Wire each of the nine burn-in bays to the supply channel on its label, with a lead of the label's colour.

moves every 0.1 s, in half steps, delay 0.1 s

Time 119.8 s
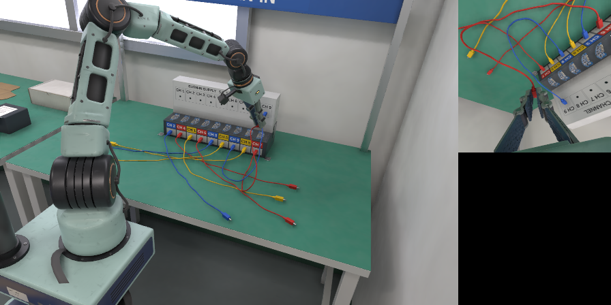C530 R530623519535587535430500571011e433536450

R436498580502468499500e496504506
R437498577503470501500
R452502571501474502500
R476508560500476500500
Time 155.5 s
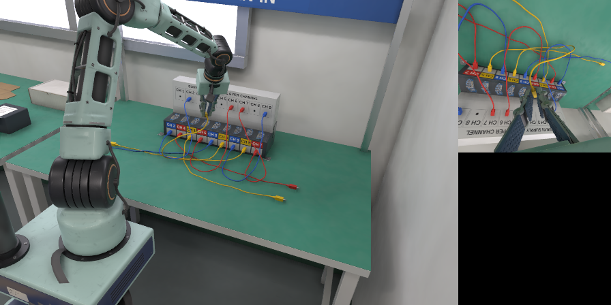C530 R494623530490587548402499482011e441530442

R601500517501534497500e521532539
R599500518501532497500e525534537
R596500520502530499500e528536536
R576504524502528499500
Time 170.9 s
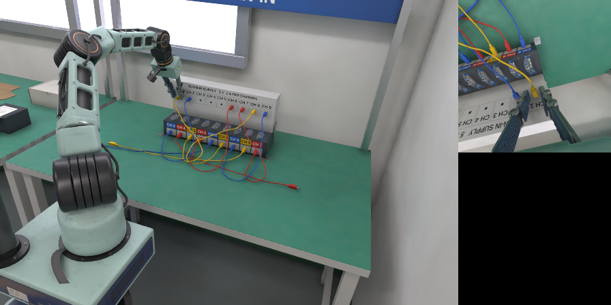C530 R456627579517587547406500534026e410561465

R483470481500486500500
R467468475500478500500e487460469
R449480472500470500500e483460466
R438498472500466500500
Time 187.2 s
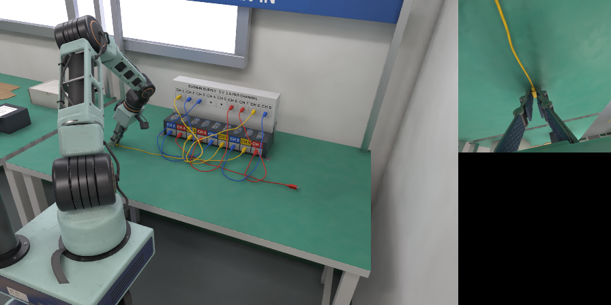C530 R401664540454587517465500406011e415550460

R511458495500516500500e493468473
R517444493500520500500e490462463
R526434495500524500500
R539432499497524499500
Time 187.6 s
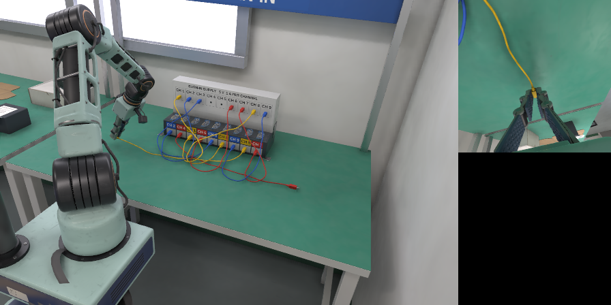C530 R404652539457587525451501413011e414542452

R549430503497522499500
R556424504500522500500
R561420504500526500500
R566420506500528500500e510470467
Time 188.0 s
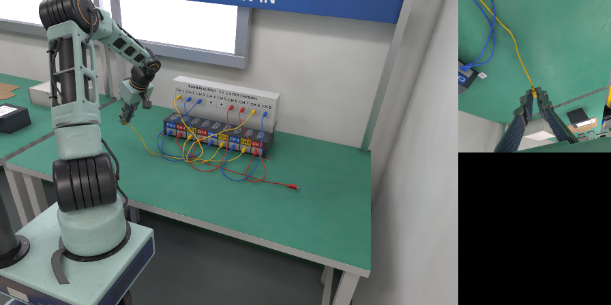C530 R417635540462587532436500423011e418533444

R570434507500528500500e507478475
R579446507500532500500
R584468507500534500500
R589486509500536500500
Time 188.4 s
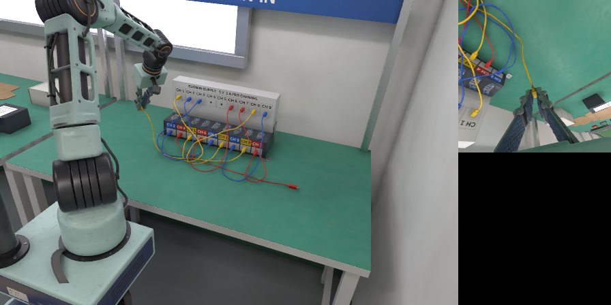C530 R433624541470587540420500440011e420530440

R587496510500536500500
R587498510500536500500e503504507
R586500508500536500500e500508511
R585500509500536500500
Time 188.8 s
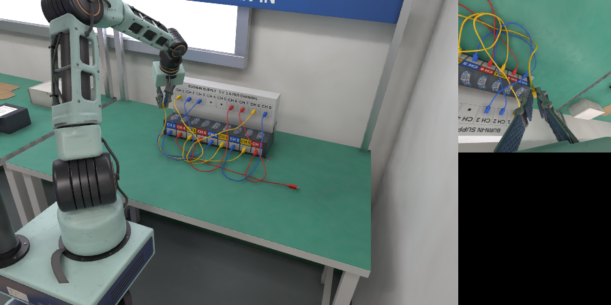C530 R452623543482587546407499464011e422530441

R587500510500538500500
R586500508499536498500
R585500509501536497500
R587498510502536499500e501518523
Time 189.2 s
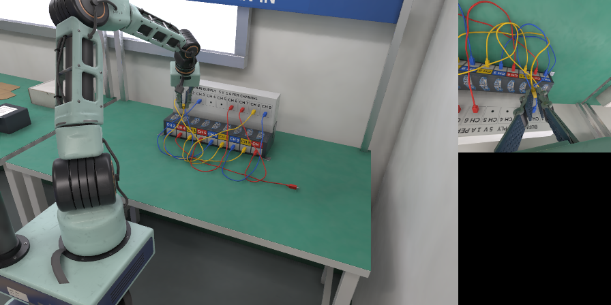C530 R471623545495587549400500491011e423533445

R585498511500536500500
R580500513500534500500
R564506518502532499500
R549512527502528499500
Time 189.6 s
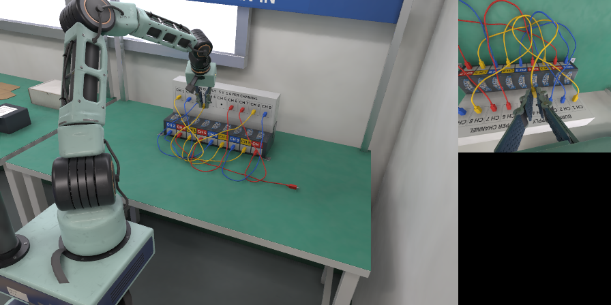C530 R488623548508587549401499517011e425539452

R532516539499524498500
R523520542499522498500
R515518535500518500500
R508512523502510499500
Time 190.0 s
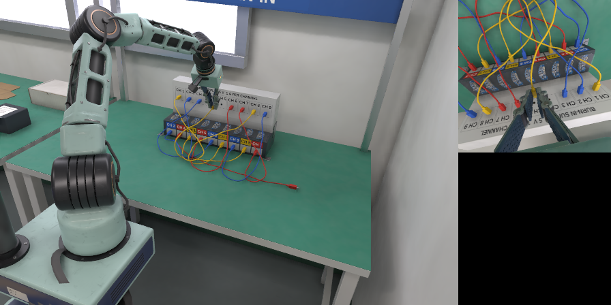C530 R494627556516587546405500533011e425547460

R505504511502504499500
R502502504500502500500e493508505
hold
hold
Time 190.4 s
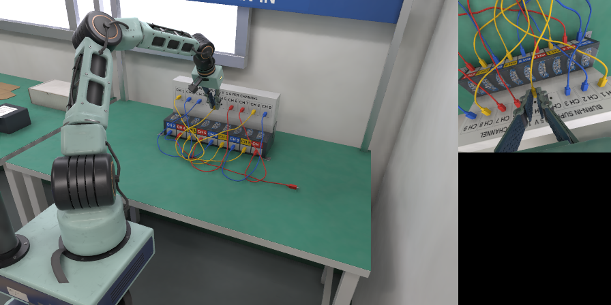C530 R494628558517587546406500535011e424549462

hold
hold
R510500502
R518500505
R517500508
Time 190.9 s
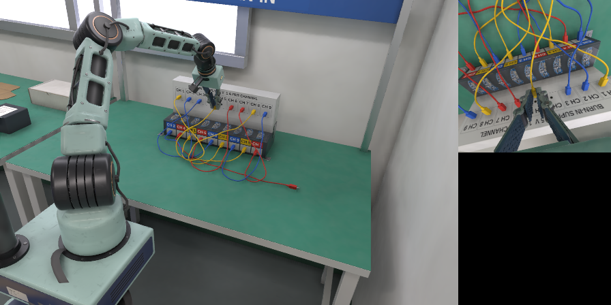C530 R496628558517587546406500535011e426550462

R508500509502500499500
R504500514
R505500517
R509500520
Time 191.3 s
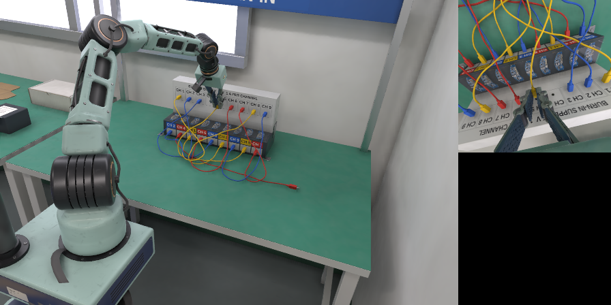C530 R498628561517587547406500535011e428552464

R510498522
R510498528
R509498531
R508498529
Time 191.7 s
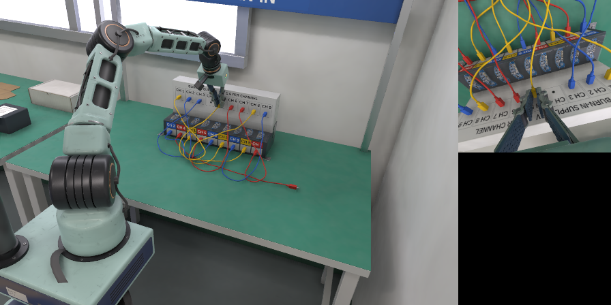C530 R499628564517588544406500535011e431556466

R505498522
R503498512
R499498503
R497498499
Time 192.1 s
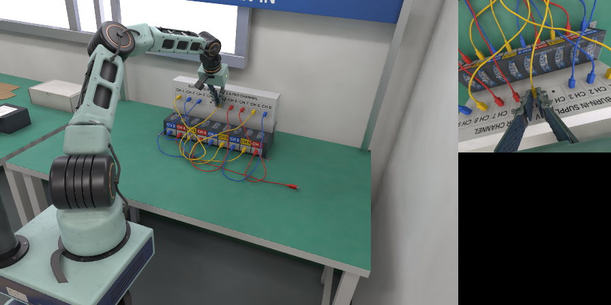C530 R499628564517587546406500535011e430554466

R497498497
hold
hold
R497496499500500500515
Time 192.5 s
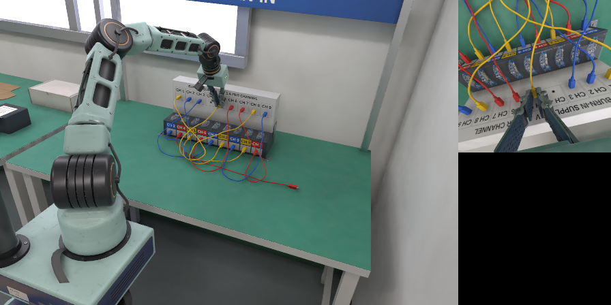C530 R499628564518587547406500535011e429554465

hold
hold
R501502497
R499500498
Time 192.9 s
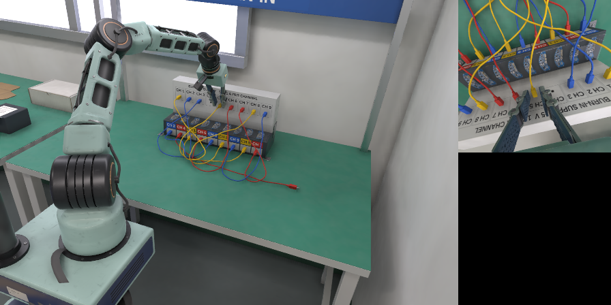C530 R499628563518587547406500535026e429553465

R498490494500504500500
R498478490500506500500
R505470476500514500500e478488490
R516468461500522500500e472486486
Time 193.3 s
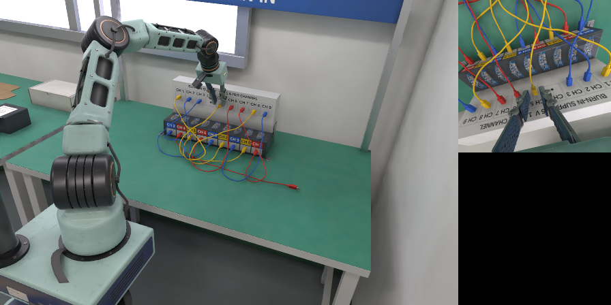C530 R499624561520587546408500540026e427551463

R530480448500530500500e474488485
R546494441500534500500e481494491
R552502438498536501500e484500498
R550502439498536501500e485502500
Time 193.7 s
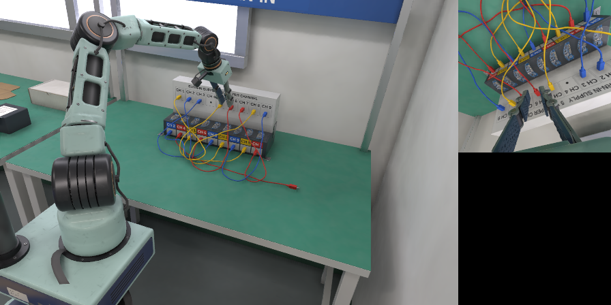C530 R507621548530587540421500561026e422549461

R548504440500536500500e486506504
R552504438500536500500e490512507
R552504438498538501500e493516509
R552502438498538501500
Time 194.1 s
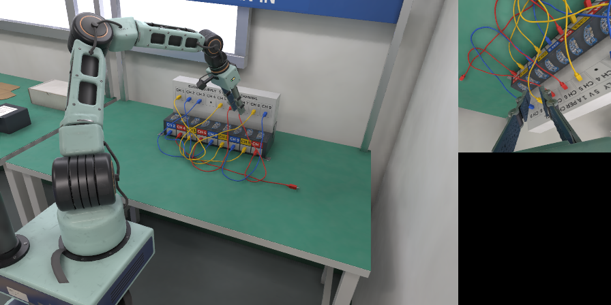C530 R518622535540587530440499580026e420551462

R552502438499536498500
R552502438499536498500
R553502440500536500500
R553504440498536501500e515526520
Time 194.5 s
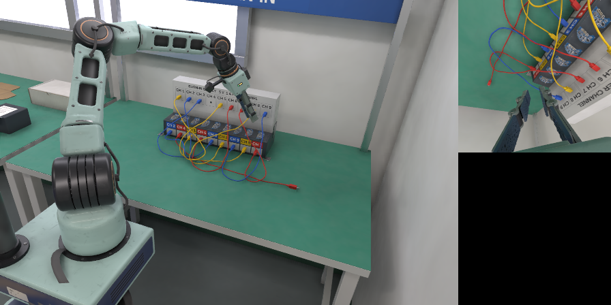C530 R529622522547587519464499593026e421554464

R554504438498538501500e518530521
R551508441500536500500e521528519
R553520440499536498500
R553538440499536498500
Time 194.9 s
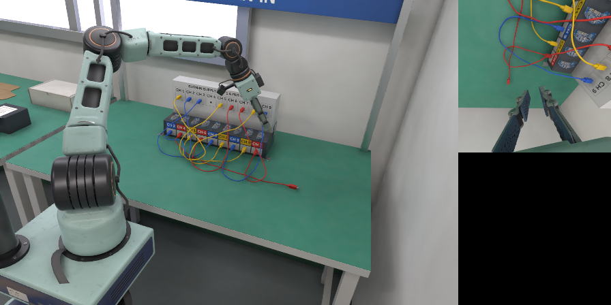C530 R542625506550587503495500600026e426560469

R551556445500534500500
R547566447500532500500
R545572448500530500500
R543572449499530498500e538556523
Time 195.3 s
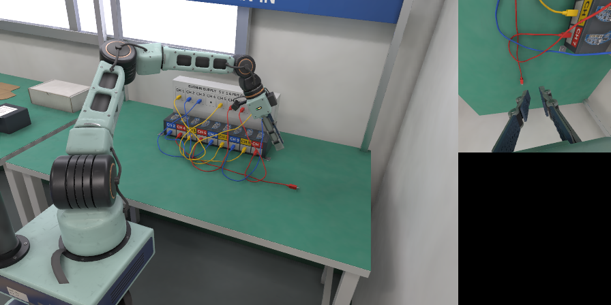C530 R551638496549587492516499599026e434569474

R541570449497528499500e539556520
R536562458500524500500e537550515
R525542472502516499500e528534510
R514524483500510500500
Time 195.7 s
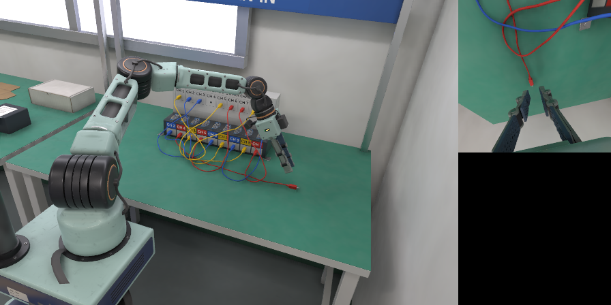C530 R559651487547586483534500594026e441580477

R506510493
R503504497500502500500
R502500499
hold
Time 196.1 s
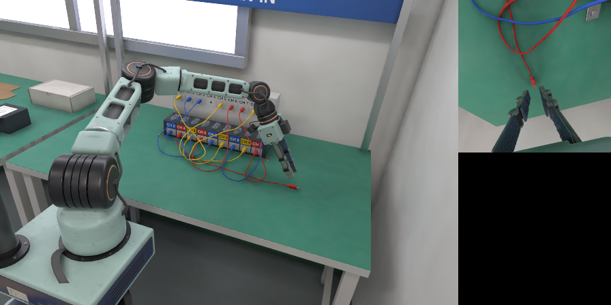C530 R560652486547586482536500593026e443581477

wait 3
R500508500
R502516499
R506528498
R506536498500498500500
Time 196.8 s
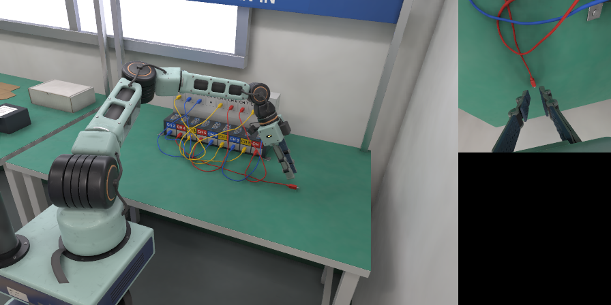C530 R561654486547586482536500593026e443583477

R504538498
R502530499
R500524500
R500518500
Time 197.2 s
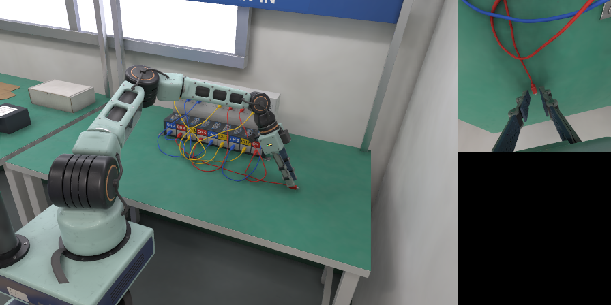C530 R561662485547586482535500594026e444585478

hold
hold
R500500500500500500474
hold
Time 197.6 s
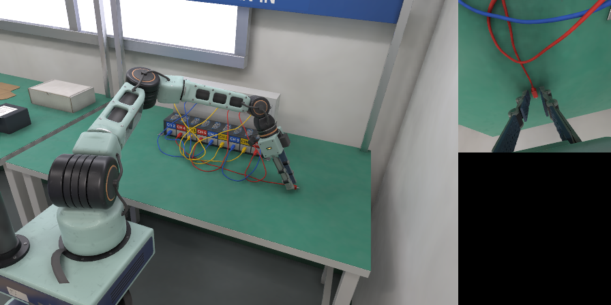C530 R561664485547586482535500594026e444586478

hold
hold
hold
hold
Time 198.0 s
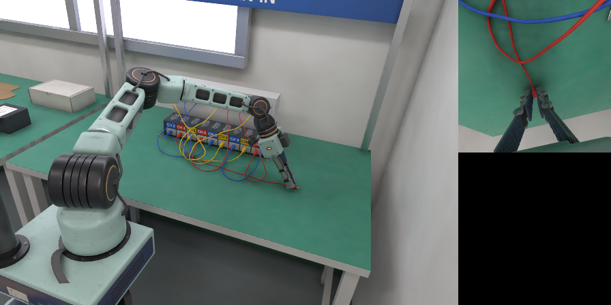C530 R561664485547586482535500594011e444586478

hold
hold
R497488499500496500500
R492474497500490500500
R482456493500482500500e470456491
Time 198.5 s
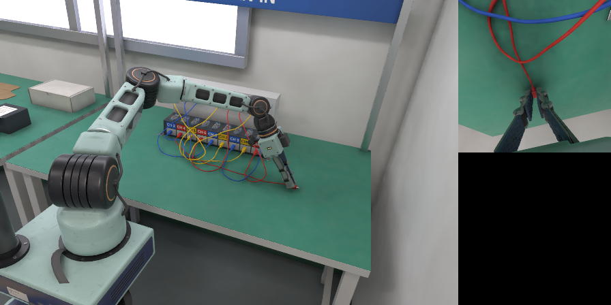C530 R561661485548586484532500595011e443583478

R472444490500474500500e459438485
R450442485500470500500
R431450482500468500500
R412456479498466501500
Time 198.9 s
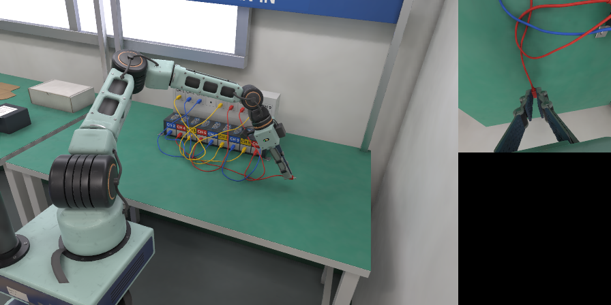C530 R550649482550586496510499599011e431566472

R405460478498464501500e423410442
R403460481498464501500
R404462489498464501500
R405464508498466501500
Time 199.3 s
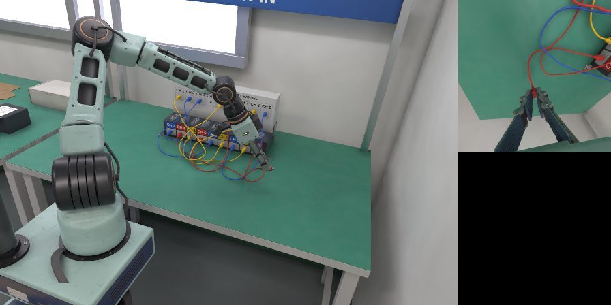C530 R532642478550586507486499599011e415546457

R407464532498468501500e437458434
R414468553498470501500e442480451
R421470565498472501500e449492463
R425470567500474500500e458496468
